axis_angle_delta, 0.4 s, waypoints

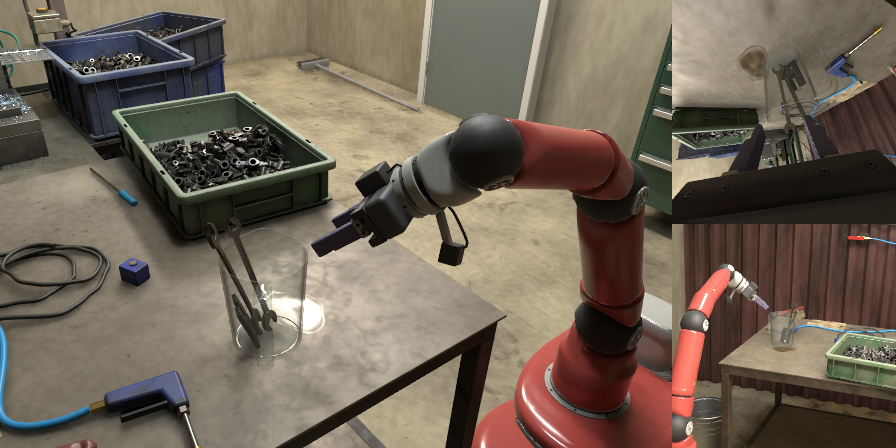R 628 -128 970, 39 -66 -65, 86 51 0, 54. Camera 1005 372 1359, -52 -68 -51, -80 60 2

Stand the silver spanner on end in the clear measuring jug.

position: -0.6 0.9 0.2; rotation: 0.53 0.81 -0.24 0.2; gripper: 11.0
